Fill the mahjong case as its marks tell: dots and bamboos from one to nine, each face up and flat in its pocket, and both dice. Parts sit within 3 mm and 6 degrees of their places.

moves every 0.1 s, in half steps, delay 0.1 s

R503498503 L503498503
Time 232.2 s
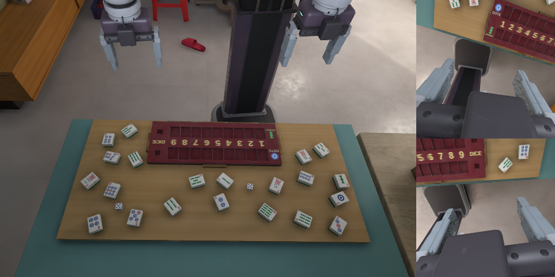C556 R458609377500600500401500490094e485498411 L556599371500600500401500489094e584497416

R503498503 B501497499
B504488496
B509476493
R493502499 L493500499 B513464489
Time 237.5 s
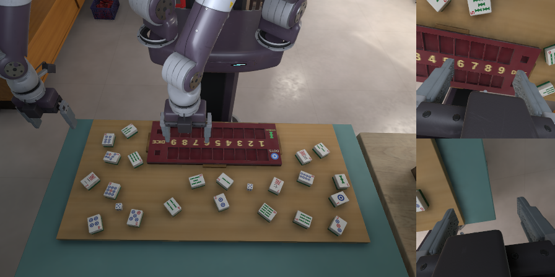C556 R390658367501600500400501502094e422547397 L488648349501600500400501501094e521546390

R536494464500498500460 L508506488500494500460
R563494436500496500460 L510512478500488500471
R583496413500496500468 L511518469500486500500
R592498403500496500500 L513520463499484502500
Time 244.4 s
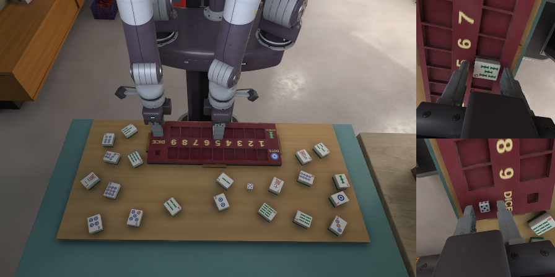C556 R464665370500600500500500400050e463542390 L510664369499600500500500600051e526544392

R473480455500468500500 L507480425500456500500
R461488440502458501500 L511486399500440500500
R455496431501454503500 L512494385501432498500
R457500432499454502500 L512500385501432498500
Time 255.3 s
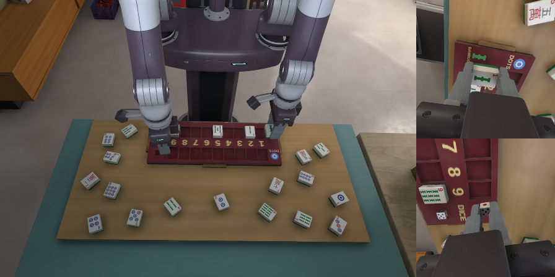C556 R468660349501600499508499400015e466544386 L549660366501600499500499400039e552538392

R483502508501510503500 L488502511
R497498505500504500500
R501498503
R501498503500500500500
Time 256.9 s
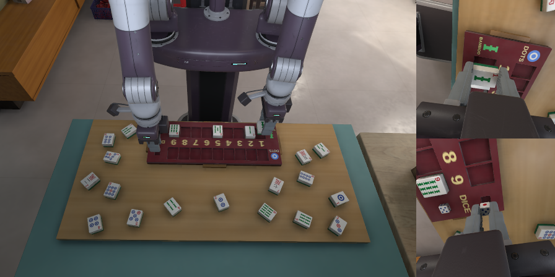C556 R464661351500600500498500400015e463544386 L546661369501600500499500400039e549538393

R499524502
R500526500
R500522500
R501516503500500500512
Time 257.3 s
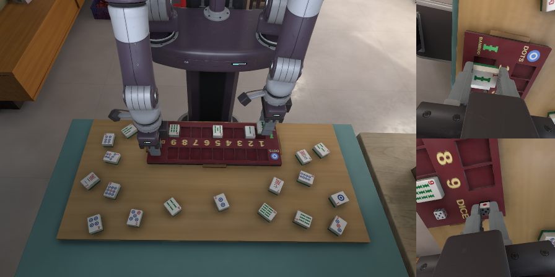C556 R463667351501600501498501400015e463547383 L546661369501600500499500400039e549538393

R501506503
hold
hold
R499496502
R499484502
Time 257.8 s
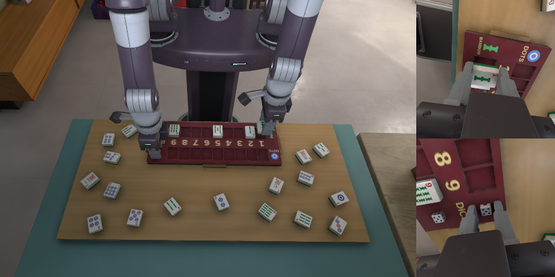C556 R463669351501600501498501400027e463549381 L546661369501600500499500400039e549538393

R498470503500502500526
R485466514499514502500
R466474533500532500500
R439484555500558500500
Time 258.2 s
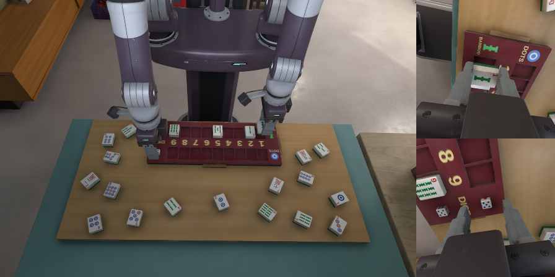C556 R462664352500600500494500400053e462545385 L546661369501600500499500400039e549538393

R417490572500578500500
R414498574500580500500
R426506566502570501500
R450508546501548503500
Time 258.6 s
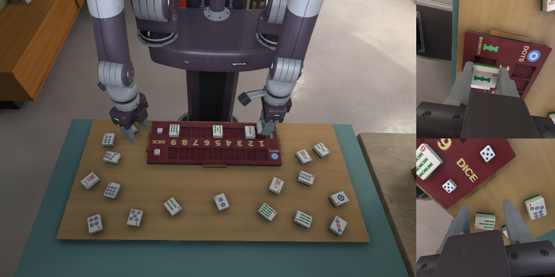C556 R447662365501600499447500415053e452541392 L546661369500600500499500400039e549538393

R472506527501528503500
R487502513
R497500505502504501500
hold
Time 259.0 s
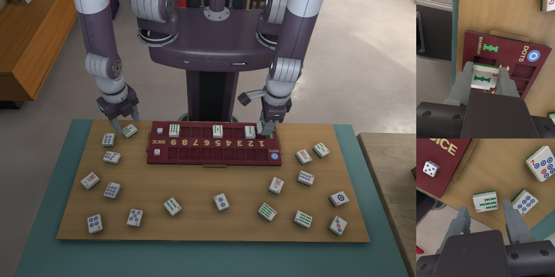C556 R440663371500600499428500430053e448541395 L546661369501600500499500400039e549538393

hold
R502508501 L501508503499500502500
R502518501 L499520504497500501500
R500526500 L501528503
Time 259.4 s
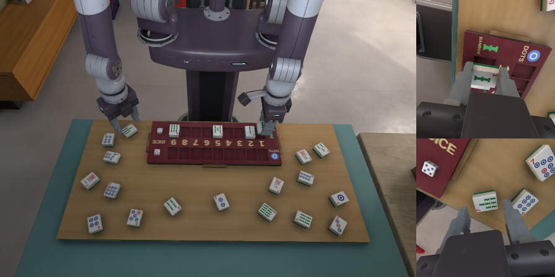C556 R440664371500600500428500431053e447541394 L546661369500600500499500400039e549539392

R500528500 L501528503
R501522503 L501524503
R501514503499502502460 L501516503499500502512
R501508503499502502460 L501508503
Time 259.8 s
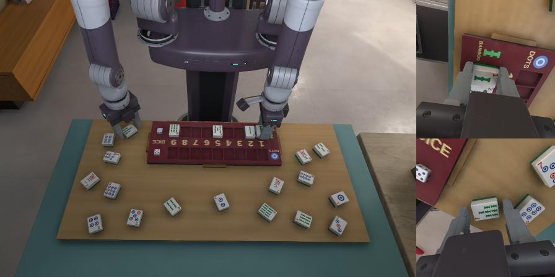C556 R440670371500600500428500431053e446545390 L545667369500600499499499400039e548543388

R502502501500500500461
hold
R502500501 L500496500
R501484503 L502482501
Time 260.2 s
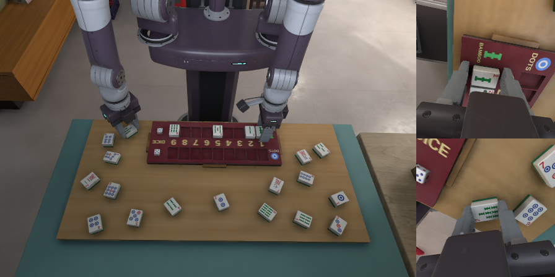C556 R440670371500600500428500431039e446546389 L545669369500600499499499400051e548544387

R502464501500502500500 L502470501498502499500
R511450502500512500500 L506470494498512499503
R522450503500528500500 L512476486500524500500
R539464500500548500500 L521484473503542499500
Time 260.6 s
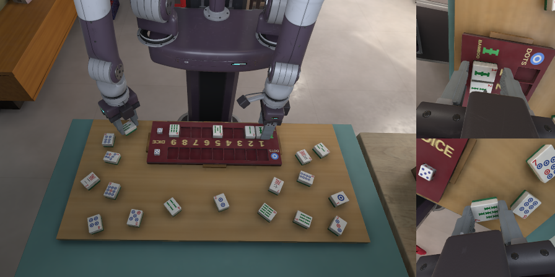C556 R440664371500600500425500434039e448541393 L546664368500600498496498400051e549541390

R554480498500566500500 L527488463501556498500
R562490498498574499500 L531492458500564500500
R562492501499576497500 L531492458500566500500
R562494501499576497500 L531494458498566499500
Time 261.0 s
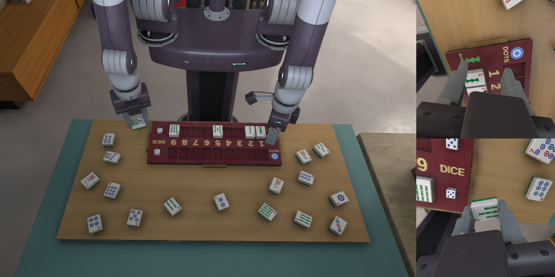C556 R450659371498600500404498471039e456538397 L551661361500600499459499409054e553540389

R562494501499578497500 L531494458498566499500
R560496500499578497500 L531496458499566497500
R560498500499576497500 L529498457499566497500
R560500500499576497500 L528500459500566500500
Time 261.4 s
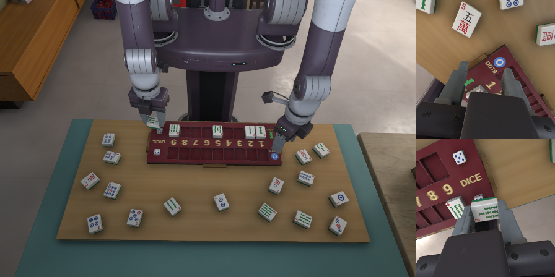C556 R463658371499600500404499527039e463537398 L557660352500600499421499438054e557542386

R562502501499576497500 L529500457500564500500
R562502501498576499500 L531500458498564499500
R562502501498576499500 L530504460498566499500
R560504500499576497500 L530504460498566499500
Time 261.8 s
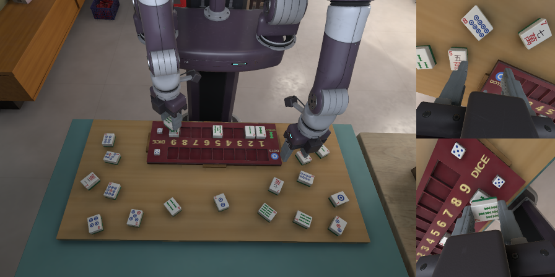C556 R475659370499600500433499574039e470538398 L564661343499600500402499482054e561546381

R560508500499576497500 L528506459498564499500
R553508500499570497500 L525506464498558499500
R545506501499558497500 L521506469498550499500
R532504502499540497500 L515504478498534499500
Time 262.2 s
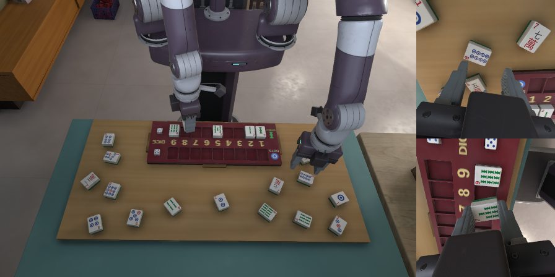C556 R488660370499600500480499598039e477540397 L570662334499600500404499528054e564550376

R519502501498524499500 L508502488498520499500
hold
R502500501 L500498500500502500500
hold
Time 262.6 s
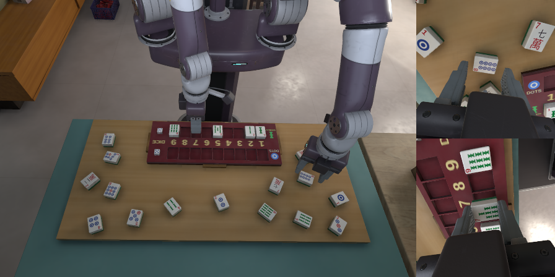C556 R492661370499600500501500600039e480540397 L572663330499600500410500545054e565553374

hold
R499508502503502499500 L499508502
R497518501 L498516503499500497500
R497524501 L499524502
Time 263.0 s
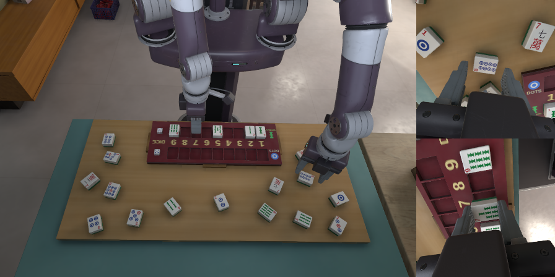C556 R493662370500600501501499600039e481541396 L572664330499600500410499545054e566553374

R499526502500502500500 L499526502
R499522502 L501522503
R499514502500500500512 L501514503498498499460
R499506502 L499506502498498499460
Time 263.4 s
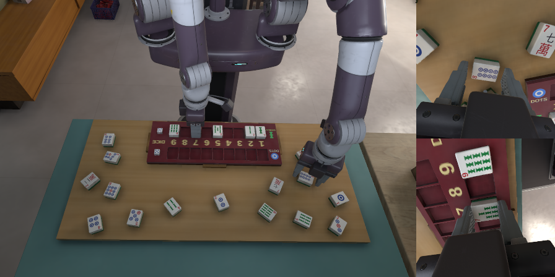C556 R492667370500600502503498600039e482545392 L572669330500600500410500545054e566557372

L499502502500500500460
R499500502 L499500502500500500490
R499496502 L499498502500500500490
R499484502 L499482502500500500490
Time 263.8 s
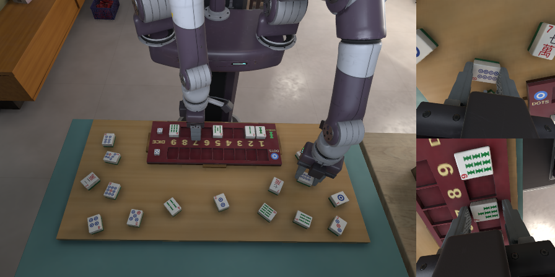C556 R492668370500600502502498600051e482546391 L572670330501600500410501544039e566557371

R497470501500498500500 L493464503500502500500
R483470496498490499503 L476448508500508500500
R465478491498480499500 L451446512500518500500
R439486480500464500500 L414462519500530500500
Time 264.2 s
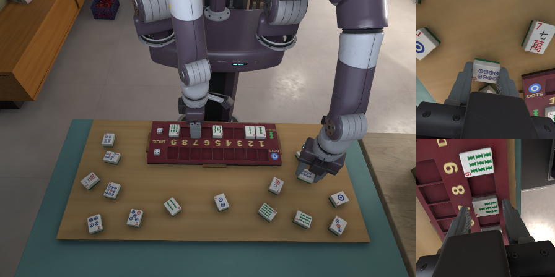C556 R491664369500600501499499600054e480542394 L570664331501600500411501546039e564553374

R418488471500448500500 L383480527500542500500
R409490467500442500500 L371488531502548501500
R406492468499442502500 L368492531502548501500
R406494468499442502500 L367496533502548501500
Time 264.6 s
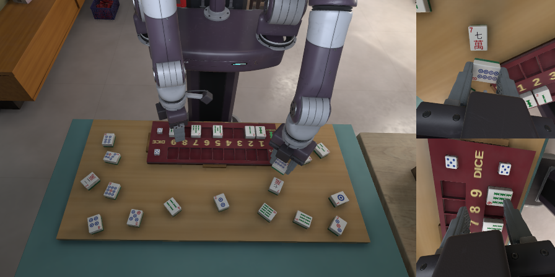C556 R476661364501600501467499594054e470541392 L549659335501600499427502569039e551547379

R407496466499442502500 L367498533501548503500
R407500466499440502500 L368500531501548503500
R406502468498440503500 L368502531501548503500
R406504468498442503500 L368504531501550503500
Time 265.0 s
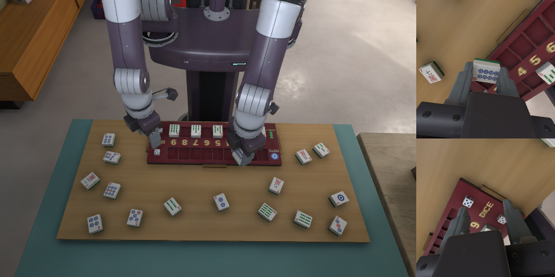C556 R457661356501600501430500572054e458542389 L521658342502600499455501589039e536547383

R410506468499444502500 L369508532501548503500
R418508471501448503500 L379508529501544503500
R429508476499454504500 L398508525502538501500
R451506484498468503500 L433508517501526503500
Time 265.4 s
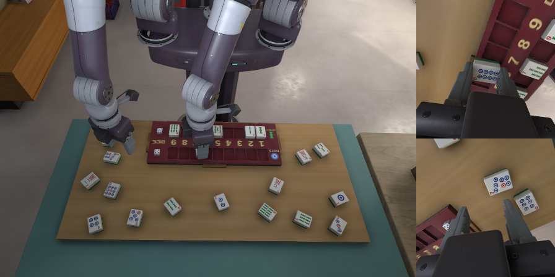C556 R438662350501600501408501538054e448546385 L494660348501600499488501599039e521551386

R472504491499482502500 L462504510501514503500
R491500496499492502500 L484502506501506503500
hold
hold
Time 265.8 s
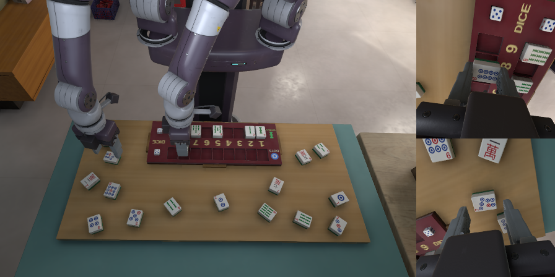C556 R431664347501600500403501522054e444549384 L484661350501600500501500600039e515554387

hold
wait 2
R504498501
L504496501
hold
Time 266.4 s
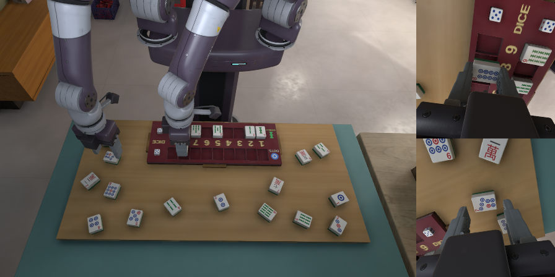C556 R431664347500600500402500522054e444549384 L484661350500600500501500600039e515554387

L502498501
hold
L501500503
R502506501 L503506502
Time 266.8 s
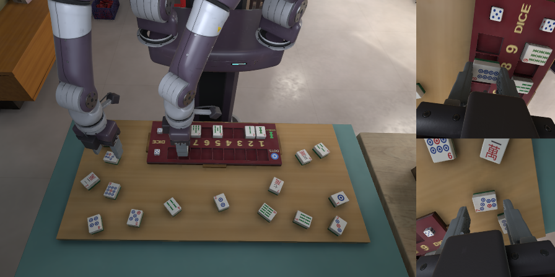C556 R431664347500600500402500522054e444549384 L484661350500600500501500600039e515554387

R502516501500502500500 L505516503
R503524499 L503524502499502502500
R502526501 L502526501
R502522501 L502520501
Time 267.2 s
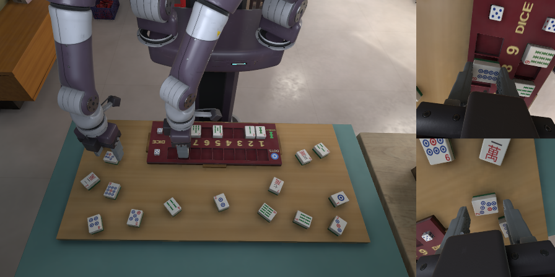C556 R431667346500600500403500523054e443551382 L484664350500600500502500600039e515556386

R502514501499500502460 L502514501500500500512
R503506502499500502460
R502500501500500500460
hold
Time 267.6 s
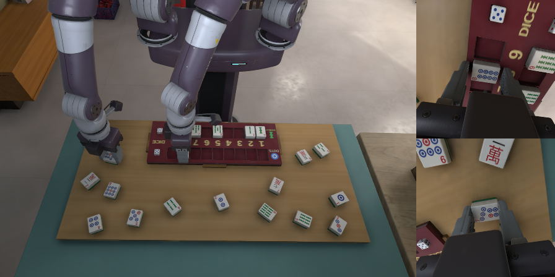C556 R431670346500600500403500523039e443553380 L484668350500600500502500600051e514559385

R501498503
R501482503 L502484501
R505462503500502500500 L504470501499498502500
R521448502500512500500 L518468491499492502503
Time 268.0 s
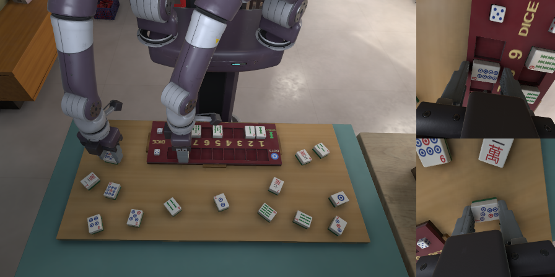C556 R431669346500600500403500523039e443553381 L484667350500600500502500600051e514558385

R541446504500524500500 L538476473500484500500
R572460505500544500500 L565482450501472498500
R598478506500560500500 L588486431500462500500
R609488506501566498500 L600490423500458500500
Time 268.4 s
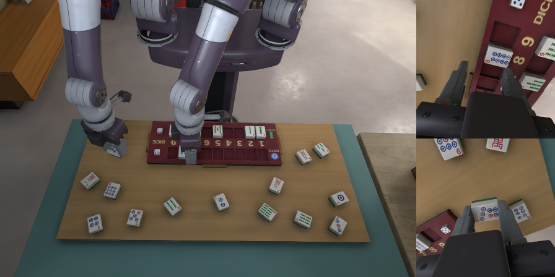C556 R439660347500600500409500541039e449545386 L492662344500600500490500600054e520555383

R613492509499568497500 L603492422500456500500
R611496510499570497500 L600496423498456499500
R610500509499570497500 L600498423498456499500
R610502509499568497500 L601502421498456499500
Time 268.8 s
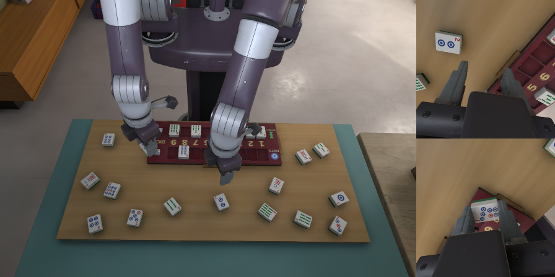C556 R462658348499600500439499579039e462543387 L512660328499600500460499591054e532556375

R608506508499568497500 L600506420499456497500
R599508507499562497500 L591508429499462497500
R585510507499552497500 L578510442498466499500
R559508506499536497500 L552508458498476499500
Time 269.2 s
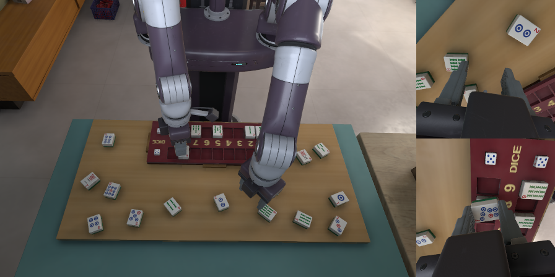C556 R483660349499600500483500599039e474544387 L533662312500600501434499575054e543564366

R535504505499522497500 L530504477498486499500
R515502503 L511500491
hold
hold
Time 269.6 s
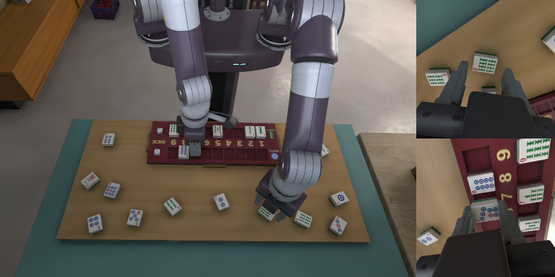C556 R492661350500600500501500600039e479546387 L541663305500600500425499566054e548568363

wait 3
R499498502
L498498503
hold
R499498502 L499498502
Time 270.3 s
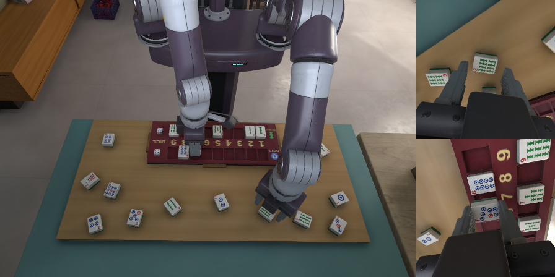C556 R492661350500600500501500600039e479546387 L541663305500600500425500566054e547568363

hold
hold
R499508502501502503500 L502508501
R499518502 L502518501
R499526502 L502526501
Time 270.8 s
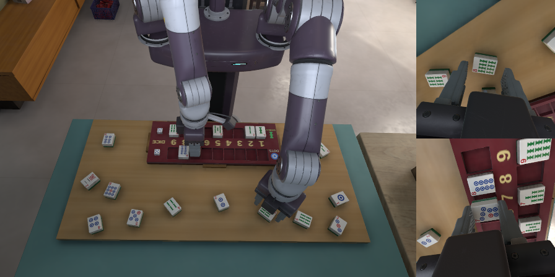C556 R492662350499600501502499600039e479546387 L541664305500600500425500566054e547569363

R499528502 L502526501
R499522502 L502520501
R501516503500502500512 L501514503498500499460
L501508503500500500460
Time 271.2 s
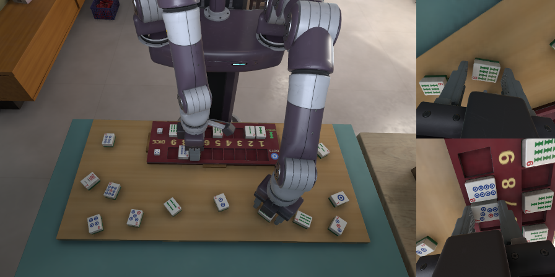C556 R492668350499600501502499600042e481550384 L541669305500600500425500566054e548572362

L499502502500500500460
R499498502 L499500502500500500490
R499496502 L499496502500500500490
R499484502 L499482502500500500490
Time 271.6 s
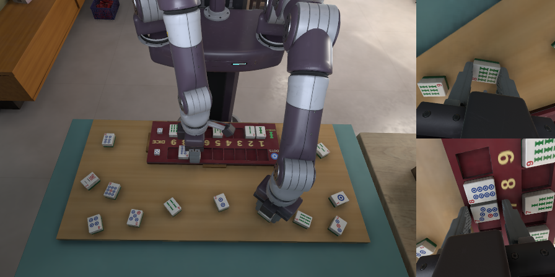C556 R492668350499600501503499600051e481551383 L541670305500600500425500566039e547573361

R496470502500500500503 L498462503
R484470506 L485448519500506500500
R464476510 L468446536500514500500
R435484514 L445462564500524500500
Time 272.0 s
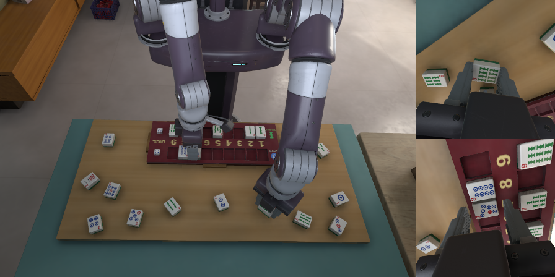C556 R490663351499600501503499600054e479548385 L539663308500600500427500568039e547568364

R411486517 L426478585500532500500
R402490520500498500500 L416488595500536500500
R399492521 L414490599503536499500
R400494519 L416494600503536499500
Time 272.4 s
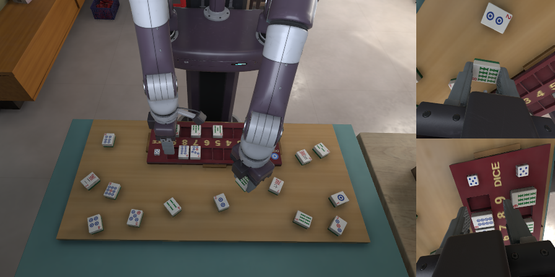C556 R471661354500600500502500600054e469544388 L524658325500600499445501583039e539556373

R400496519 L416498600502538501500
R401500522 L416500600502538501500
R401502522 L416502600502538501500
R399504521 L416504600502538501500
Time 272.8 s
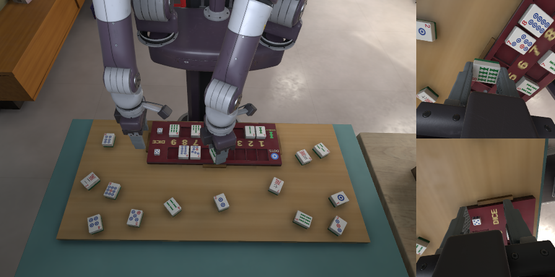C556 R451661358500600500502500600054e457542390 L506658345501600499469501595039e529549384

R402506520 L418506597502536501500
R411506517 L425508589503534502500
R424506516 L434508576503530502500
R448506513 L456506555502520501500
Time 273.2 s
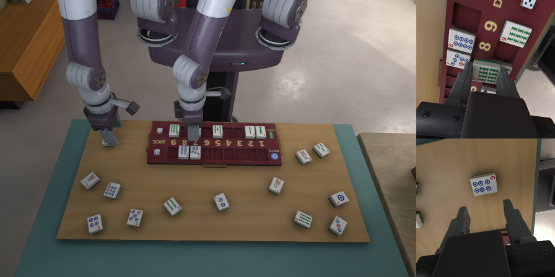C556 R431662362501600500502500600054e445543392 L489660364500600499494501600039e519547394

R471504507 L476504532502512501500
R489500502499500502500 L493502514
hold
hold
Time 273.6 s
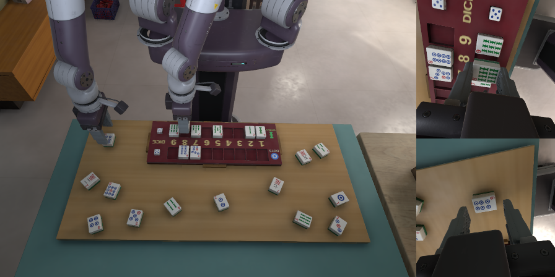C556 R425663363500600500502500600054e440544392 L484661370500600500502500600039e515548397

hold
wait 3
R503498502
hold
hold
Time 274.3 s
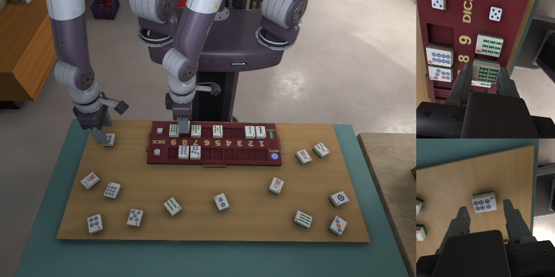C556 R425663363500600500502500600054e440544392 L484661370500600500501500600039e515548397

hold
R503508499 L503508502497500501500
R502518497 L504518501
R502524497e498510492 L504526501497500501500e486512488
R501526498e490518479 L503528499e491506492
